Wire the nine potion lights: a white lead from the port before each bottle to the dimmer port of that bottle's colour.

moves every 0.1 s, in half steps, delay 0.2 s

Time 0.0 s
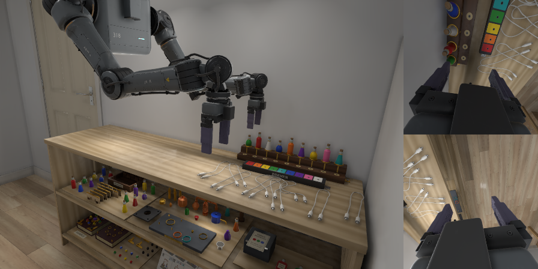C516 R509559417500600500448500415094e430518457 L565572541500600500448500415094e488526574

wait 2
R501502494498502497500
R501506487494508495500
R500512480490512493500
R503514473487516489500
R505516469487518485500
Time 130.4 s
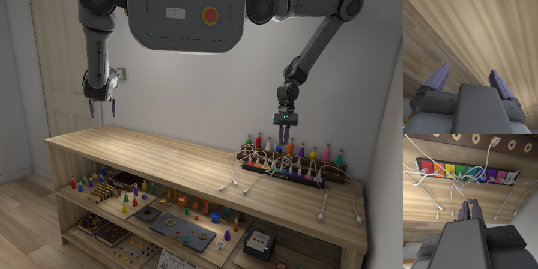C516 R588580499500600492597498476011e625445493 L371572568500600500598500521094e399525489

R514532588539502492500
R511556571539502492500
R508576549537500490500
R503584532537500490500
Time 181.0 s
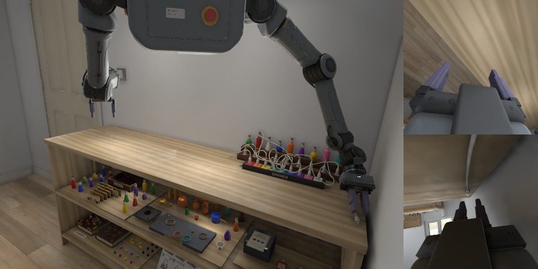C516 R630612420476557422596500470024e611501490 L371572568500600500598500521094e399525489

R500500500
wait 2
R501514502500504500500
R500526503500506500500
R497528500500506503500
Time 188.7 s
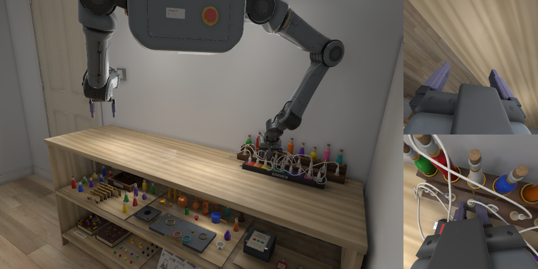C516 R582609536506582557599500490026e618486496 L371572568500600500598500521094e399525489

R487432465491518501500
R476420460490520503500
R471422449491520504500
R471434432491520504500
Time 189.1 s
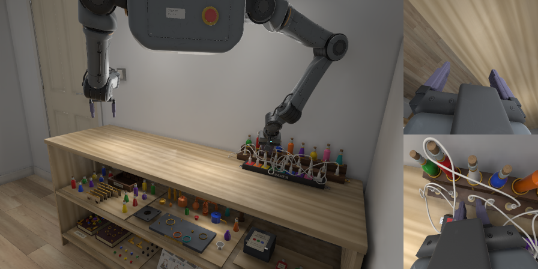C516 R581601532509584553598501482026e621480495 L371572568500600500598500521094e399525489

R475458414490520503500
R483482401490520503500
R487498393491518504500
R491504391492518503500
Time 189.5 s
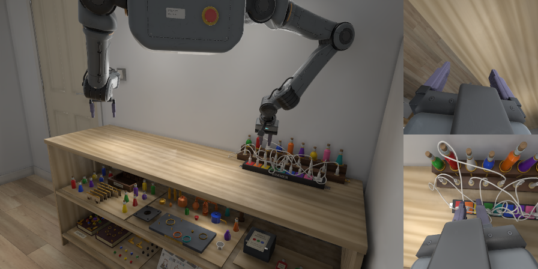C516 R575586517515588545594501467026e623473493 L371572568500600500598500521094e399525489

R492504393491520501500
R492504393491518501500
R493504419494514502500
R496502461
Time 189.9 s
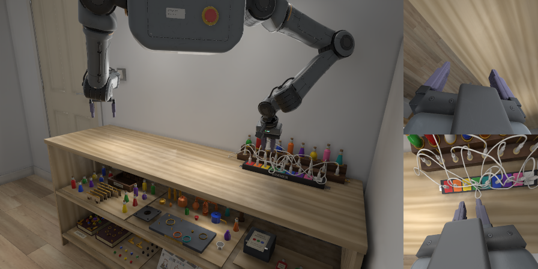C516 R572586494518592536588501453026e621483487 L371572568500600500598500521094e399525489

hold
hold
hold
hold
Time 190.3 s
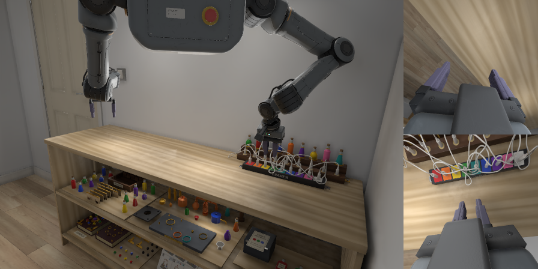C516 R572587483519593532585500448026e620488483 L371572568500600500598500521094e399525489

hold
hold
hold
hold
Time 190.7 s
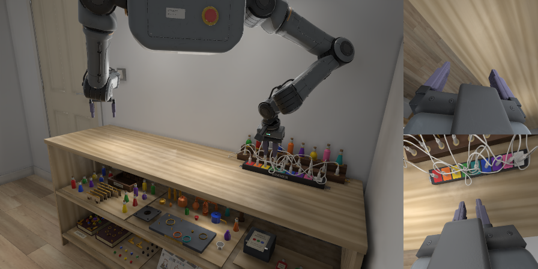C516 R572587483519593532585500448026e620488483 L371572568500600500598500521094e399525489

hold
hold
hold
hold
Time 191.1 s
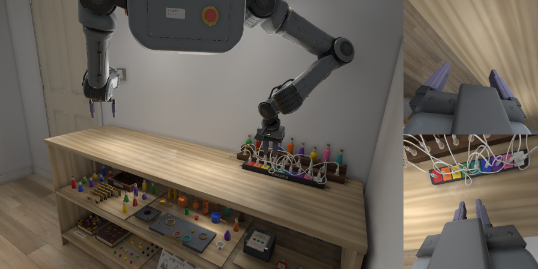C516 R572587483519593532585500448026e620488483 L371572568500600500598500521094e399525489

done
